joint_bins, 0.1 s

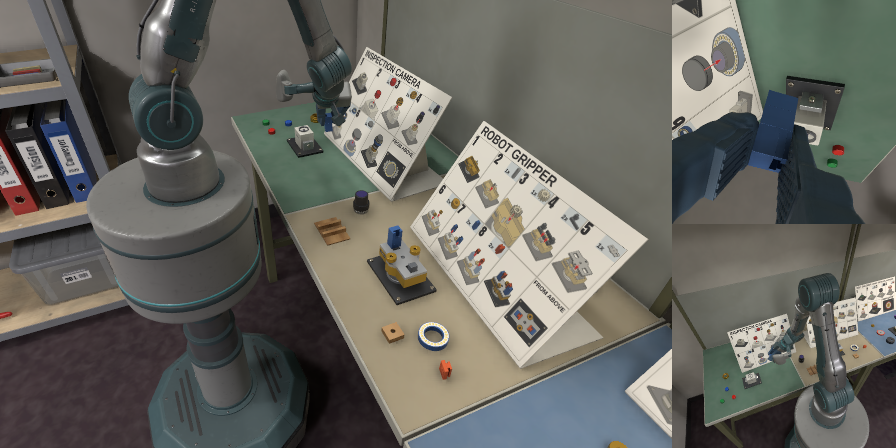R joints 0 21 138 -98 -37 30, 434 148 163, 20 59 -78, -96 28 -3, 19. Torso joints 255. Base. Camera -11 -878 706, 33 70 -63, 91 -43 0

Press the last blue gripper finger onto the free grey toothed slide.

142 128 129 133 128 127 26 128 128 128 128
